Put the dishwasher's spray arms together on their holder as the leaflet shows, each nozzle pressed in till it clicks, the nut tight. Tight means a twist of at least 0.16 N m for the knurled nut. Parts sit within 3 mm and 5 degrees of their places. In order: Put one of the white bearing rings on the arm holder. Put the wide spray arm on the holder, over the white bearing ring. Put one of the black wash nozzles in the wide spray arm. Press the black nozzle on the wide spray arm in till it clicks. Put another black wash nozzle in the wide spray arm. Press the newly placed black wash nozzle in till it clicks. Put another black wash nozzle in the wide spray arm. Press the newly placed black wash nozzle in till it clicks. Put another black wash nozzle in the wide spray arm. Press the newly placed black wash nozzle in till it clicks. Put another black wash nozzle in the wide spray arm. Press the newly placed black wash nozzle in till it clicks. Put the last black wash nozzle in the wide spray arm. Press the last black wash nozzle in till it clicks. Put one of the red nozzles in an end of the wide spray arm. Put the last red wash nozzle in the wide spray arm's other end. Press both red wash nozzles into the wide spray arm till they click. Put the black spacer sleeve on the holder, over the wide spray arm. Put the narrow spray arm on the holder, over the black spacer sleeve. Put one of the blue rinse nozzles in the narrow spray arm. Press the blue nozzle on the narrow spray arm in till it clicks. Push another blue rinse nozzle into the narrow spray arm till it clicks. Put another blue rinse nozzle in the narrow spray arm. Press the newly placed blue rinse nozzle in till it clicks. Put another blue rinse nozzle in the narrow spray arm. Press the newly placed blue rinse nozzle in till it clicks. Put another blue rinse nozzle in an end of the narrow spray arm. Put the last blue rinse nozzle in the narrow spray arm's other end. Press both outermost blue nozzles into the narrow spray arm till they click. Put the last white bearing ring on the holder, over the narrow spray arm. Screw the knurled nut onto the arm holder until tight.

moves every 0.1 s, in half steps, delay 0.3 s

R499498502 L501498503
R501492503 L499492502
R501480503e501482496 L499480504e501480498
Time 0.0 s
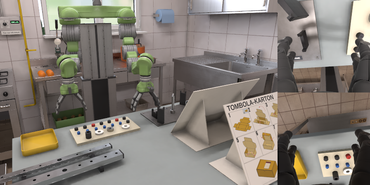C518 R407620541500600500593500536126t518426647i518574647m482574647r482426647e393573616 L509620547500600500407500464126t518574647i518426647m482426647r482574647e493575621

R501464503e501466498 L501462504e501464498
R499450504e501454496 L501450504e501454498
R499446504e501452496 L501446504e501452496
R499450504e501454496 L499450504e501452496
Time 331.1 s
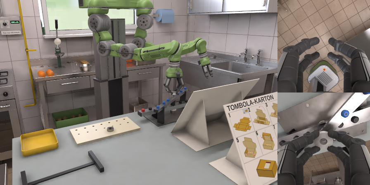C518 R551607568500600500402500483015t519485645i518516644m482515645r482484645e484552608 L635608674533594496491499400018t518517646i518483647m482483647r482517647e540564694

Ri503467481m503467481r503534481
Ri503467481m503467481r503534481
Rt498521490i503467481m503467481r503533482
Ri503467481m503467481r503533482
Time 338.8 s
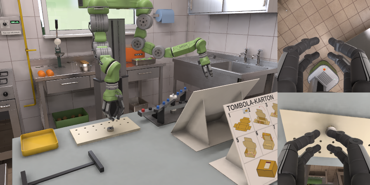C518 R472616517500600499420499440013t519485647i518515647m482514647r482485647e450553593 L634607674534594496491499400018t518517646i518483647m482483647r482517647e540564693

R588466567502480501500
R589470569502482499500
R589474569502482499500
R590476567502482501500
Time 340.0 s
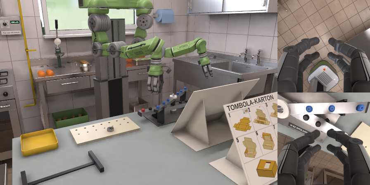C518 R529599558499600500449499414013t519485647i518515647m482514647r482485647e472547608 L635608674534594496491499400018t518517646i518483647m482483647r482517647e540564693

R541504534
R518502517
hold
R496498499
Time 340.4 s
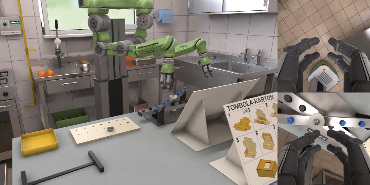C518 R544600570499600500453500411013t519485647i518515647m482514647r482485647e480547610 L635608674533594496491499400018t518517646i518483647m482483647r482517647e540564694

hold
R494498498t500498500i500502500m500502500r500498500
R480496489t500493500i500507500m500508500r500493500
R463494476500502500500t500488500i500513500m500513500r500487500
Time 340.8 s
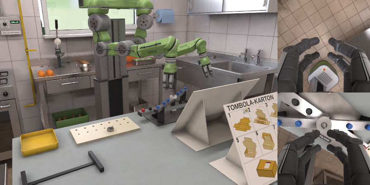C518 R546600571500600500453500412013t519485647i518515647m482514647r482485647e480547611 L635608674534594496491499400018t518517646i518483647m482483647r482517647e540564694

R440494459500506500500
R423496448500508500500
R415500440500510500500
R411506437500512500500
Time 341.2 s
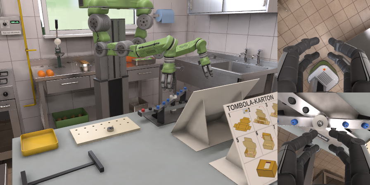C518 R541599568500600500452500412031t519476647i518523647m482523647r482477647e476547610 L635608674533594496491499400018t518517646i518483647m482483647r482517647e540564694

R411512437500514500500
R413514439499514502500
R415518440499514502500
R415522440499514502500
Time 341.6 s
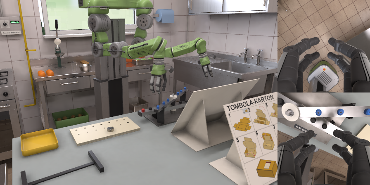C518 R523600555501600500445501416038t519473647i518528647m482527647r482472647e466549607 L635608674533594496491499400018t518517646i518483647m482483647r482517647e540564694

R415526440498514499500e472504482
R416530442498514499500
R416534442500512500500
R418534443499512502500
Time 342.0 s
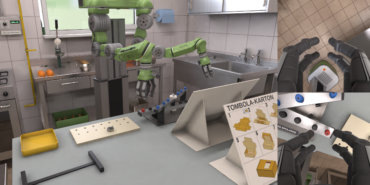C518 R506604542500600500437500422039t519473647i518528647m482527647r482472647e460551603 L635608674533594496491499400018t518517646i518483647m482483647r482517647e540564694

R418538443498512501500
R422542444498512499500
R424546444498510499500
R425550447498508501500
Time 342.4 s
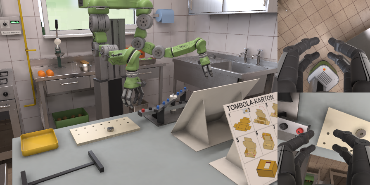C518 R490611531501600501431501428039t519473647i518528647m482527647r482472647e455552599 L635608674534594496491499400018t518517646i518483647m482483647r482517647e540564694

R428552452498506501500
R437550456498504499500
R453540467
R468528479
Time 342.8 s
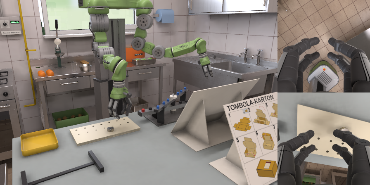C518 R474621519500600501426501433039t519473647i518528647m482527647r482472647e451555592 L635608674534594496491499400018t518517646i518483647m482483647r482517647e540564694

R484514491
hold
hold
R501498502
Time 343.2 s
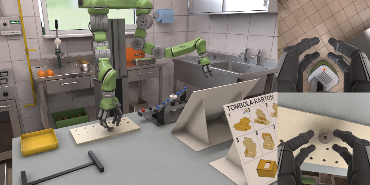C518 R463630511501600501424501435039t519473647i518528647m482527647r482472647e447557585 L634607674534594496491499400018t518517646i518483647m482483647r482517647e540564694

Rt500504500i500496500m500497500r500504500
R501508502t500509500i500491500m500491500r500509500
R501514502t500512500i500487500m500487500r500513500
R501516504t500505498i500493498m500493498r500507498
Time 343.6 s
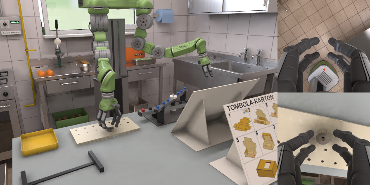C518 R463630511501600500424500434038t519473647i518528647m482527647r482472647e447557586 L635608674534594496491499400018t518517646i518483647m482483647r482517647e540564694

R501514504t500514494i500480492m500481492r500520492
R501508504t500501500i500498500m500498500r500502500
Rt500509498i500487496m500487496r500513496
Rt500517492i500475487m500474487r500526486
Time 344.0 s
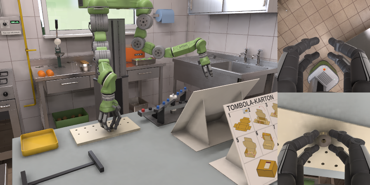C518 R464633511501600500424500434016t519484646i518516646m482516646r482484646e447558586 L634608674534594496491499400018t518517646i518483647m482483647r482517647e540564694

Rt500522488i500468480m500467480r500534480
Rt499516491i500474485m500474485r500527485
R499500502t499512494i500479489m500479489r500522489
Rt499510495i500482491m500482491r500520491
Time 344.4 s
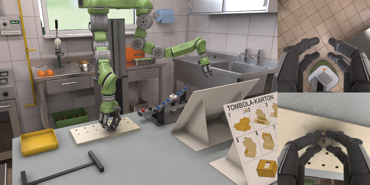C518 R464634511501600500424500434004t519490644i518511644m482511644r482488645e448558586 L634608674534594496491499400018t518517646i518483647m482483647r482517647e540564693

Rt499509496i500483492m500483492r500518492
Ri500484493m500484493
Rt499509496r500517492
Rt499508496i500485493m500485493r500516493
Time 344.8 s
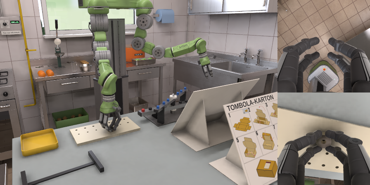C518 R464634511501600500424500434005t519490644i518511644m482511644r482488645e448558586 L634608674534594496491499400018t518517646i518483647m482483647r482517647e540564693

R499498502i500486494m500486494
Rt499507497i500487494m500487494r500514494
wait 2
R499480502
R503458505
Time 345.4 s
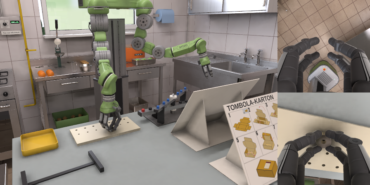C518 R464634511501600500424500434006t519489645i518511645m482511645r482488645e448558586 L635608674534594496491499400018t518517646i518483647m482483647r482517647e540564693

R515434512500496500500
R530424527500492500500
R549424540500488500500
R567432553502488501500i500488495m500488495r500514494
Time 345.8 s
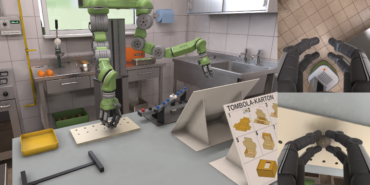C518 R465627512501600500425500434006t519489645i518511645m482511645r482488645e448556588 L634607674534594496491499400018t518517646i518483647m482483647r482517647e540564694

R579442560501486502500
R585450562502486501500
R586458564502486501500
R588464567502486501500
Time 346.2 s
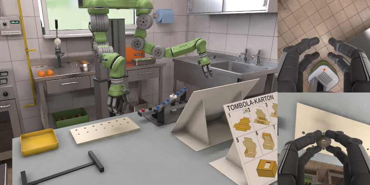C518 R478612522500600499431499427006t519489645i518511645m482511645r482488645e452553595 L634607674534594496491499400018t518517646i518483647m482483647r482517647e540564694

R589470569502486501500
R589472569502488499500
R589476569502488499500t500506497i500489495r500513495
R588480567500488500500
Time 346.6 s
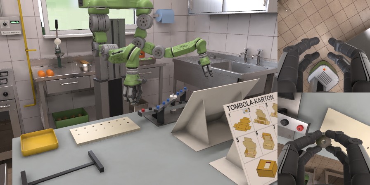C518 R497605535500600499439499421006t519489645i518511645m482511645r482488645e458550602 L635608674534594496491499400018t518517646i518483647m482483647r482517647e540564693

R590484567500488500500
R590486567501488498500t499507497r500514494
R590488567501490498500t499508497i500488495m500487494r500515493
R587492569502490499500r500516493
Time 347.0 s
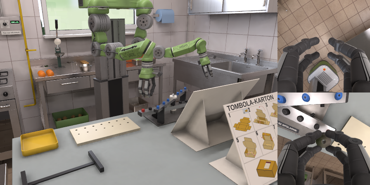C518 R516601550499600499446499416006t519489645i518511645m482511645r482487645e465549606 L635608674534594496491499400018t518517646i518483647m482483647r482517647e540564693

R584496566502492499500
R579502560501494498500r500514494
R562504548t500506497i500489495m500488495r500513494
R541502534i500490496m500489496r500512495
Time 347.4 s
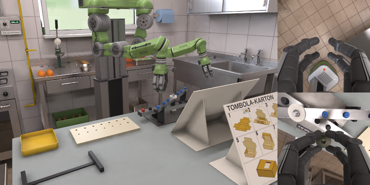C518 R533599562499600500452500412006t519489645i518511645m482511645r482488645e472548609 L635608674534594496491499400018t518517646i518483647m482483647r482517647e540564693

R518500517t499505498m500490496
hold
Rt499506498m500489495
hold
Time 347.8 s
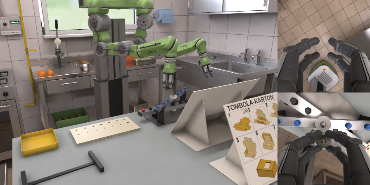C518 R546600571499600500454499411006t519489645i518511645m482511645r482488645e480547611 L635608674533594496491499400018t518517646i518483647m482483647r482517647e540564694

hold
Rt500505498i500492497m500491496r500511496
Rt500504498i500493497m500492496r500509496
R496498499m500493497
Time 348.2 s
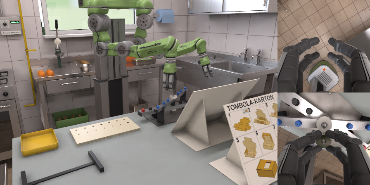C518 R546600572500600500454500411006t519489645i518511645m482511645r482488645e480547611 L635608674533594496491499400018t518517646i518483647m482483647r482517647e540564694

Rt499503498i500494497r500508496
Rt499504498i500492497m500492497r500510496
Rt499506497i500489495m500489495r500513494
Rt500510496i500484493m500484493r500518492
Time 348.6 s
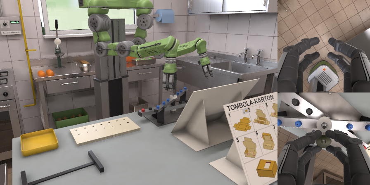C518 R546600571500600500454500411007t519489645i518511645m482512645r482487645e480548611 L635608674533594496491499400018t518517646i518483647m482483647r482517647e540564694

R503502497t500511495i500483492m500482491r500520491
R513506491t500511495i500483492m500482491
R520510487r500519491
R523514485t499509496i500484493m500484493r500518492
R515514490i500485493m500485493r500517492
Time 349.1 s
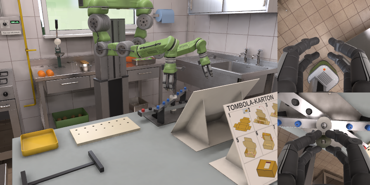C518 R546600571500600500454500411005t519490645i518511645m482511645r482488645e480548611 L635608674533594496491499400018t518517646i518483647m482483647r482517647e540564694

R505514495i500486494r500516493
R498514501t499508497m500486494
R495516503
R496518501
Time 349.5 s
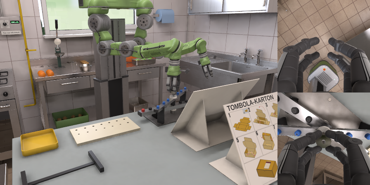C518 R551604568499600500454500411005t519490645i518511645m482511644r482488645e485547608 L635608674533594496491499400018t518517646i518483647m482483647r482517647e540564694

R498508499i501487494m501487494r501515493
Rt499506497i501489495m501488495r501513495
Ri501490496m501489495r501512495
hold
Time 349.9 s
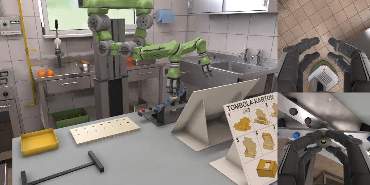C518 R551606568500600500454500411005t519490645i518511645m482511645r482488645e485549608 L635608674534594496491499400018t518517646i518483647m482483647r482517647e540564693

R498504499500506500500i501489495m501488495r501513495
R498504499500514500500t500508496i501486494m501485493r501516493
R498504499500530500500t500509496i501485493m501484493r501517492
R498504499500550500500t500510496i501484493m501483492r501518492
R498504499500572500500t499510495i501483492m501482491r501519491
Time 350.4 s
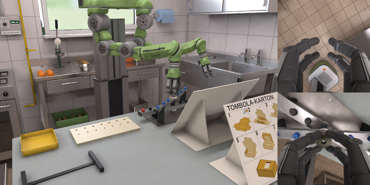C518 R551606568500600500452500412006t518489645i518511645m482512645r482488645e485549608 L635608674534594496491499400018t518517646i518483647m482483647r482517647e540564693

R498504499500592500500
R498504499500604500500m501482492r501518492e502508499
R498502499500610500500
R498502499500610500500t500511495i501482491m501481491r501519491
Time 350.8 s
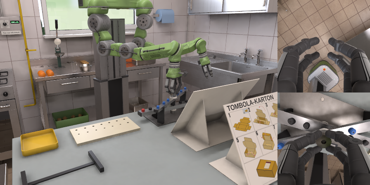C518 R551606568500600500420500440005t519490644i518511644m482511644r482488645e485551608 L635608674534594496491499400018t518517646i518483647m482483647r482517647e540564693

R498502499500610500500
R498502499500610500500
R498502499500610500500
R498502499500610500500
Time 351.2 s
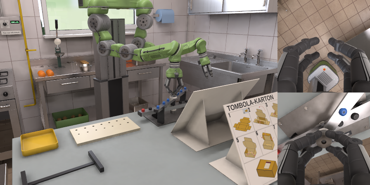C518 R551606568500600500401500514005t519490644i518511644m482511644r482489644e485554608 L635608674534594496491499400018t518517646i518483647m482483647r482517647e540564693

R498502499500610500500t499510496i501482492
R498502499500610500500
R498502499500610500500
R498502499500610500500t499509496i501484493m501483492r501517492
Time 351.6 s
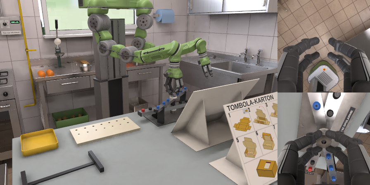C518 R551606568500600500441500581005t519490644i518511644m482511644r482489644e486557607 L635608674534594496491499400018t518517646i518483647m482483647r482517647e540564693

R498502499500610500500t499508496i501485493m501484493r501515493
R498502499500610500500t499507497i501486494m501485494r501514494
R498502499500610500500i501487494m501485494r501514494
R498502499500610500500i501487494m501486494r501514494
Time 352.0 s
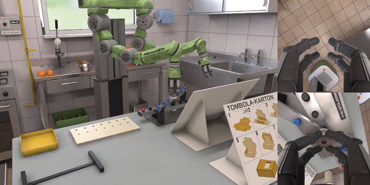C518 R551606568500600500507500600005t519490644i518511645m482511644r482489644e486559607 L635608674534594496491499400018t518517646i518483647m482483647r482517647e540564693

R498502499500610500500m501486494r501514494
R499502498498610499500
R499502498498610499500
R498502499500610500500
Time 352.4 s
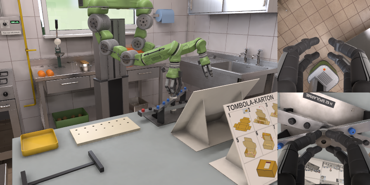C518 R551606568500600500582500557005t519489645i518511644m482511645r482488645e487562607 L635608674534594496491499400018t518517646i518483647m482483647r482517647e540564693

R499502498501610498500
R496502499501610498500
R496502499500610500500
R496502499500598500500t499509496i501487495m501486494r501516493
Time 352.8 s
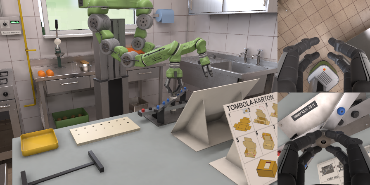C518 R551607568499600500598501481005t519489645i518511644m482511645r482488645e487564606 L635608674534594496491499400018t518517646i518483647m482483647r482517647e540564693

R496502499498574499500
R496502499498544499500
R496502499500520500500
hold
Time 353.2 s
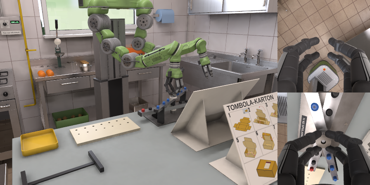C518 R551607568500600500565500424005t519489645i518511644m482511644r482488645e488566606 L635608674533594496491499400018t518517646i518483647m482483647r482517647e540564693

Ri501488495m501487494r501515494
hold
Rt500504498i500494497m500493497r500508497
R496504499t500499500i500499500m500499500r500501500
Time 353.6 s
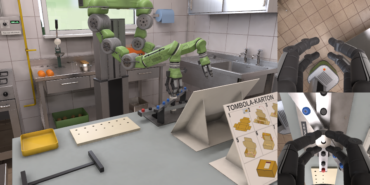C518 R551607568500600500549500413005t519489645i518510644m482511645r482488645e488566606 L635608674534594496491499400018t518517646i518483647m482483647r482517647e540564693

R496506499i500501500m500501500r500499500
R496506499500498500500t500499500i500502500m500502500r500499500
R496506501500492500500t500498500i500503500m500502500r500498500
R496502501500484500500t500498500i500503500m500503500r500498500
R498500501500460500500t499493501i500507501m500507501r500494500
R498498501500426500500t499492501i500508501m500507501r500493500
R496498501500402500500t500494501i500506501m500506501r500495501
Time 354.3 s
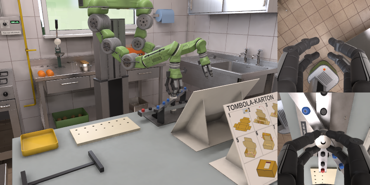C518 R551607568500600500552500415011t519486645i518514645m482513645r482484645e487566606 L635608674533594496491499400018t518517646i518483647m482483647r482517647e540565693

R496498501500394500500i500503501m500503501r500498501
R496498501500392500500m500502501
R498498499500392500500
R496500499500392500500
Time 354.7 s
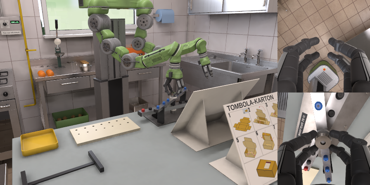C518 R551608568500600500590500456026t518478646i518521646m482520646r482478646e487565607 L635608674533594496491499400018t518517646i518483647m482483647r482517647e540564694

R496498501500392500500
R496498501500392500500
R498498501500392500500e500480500
R498498501500392500500
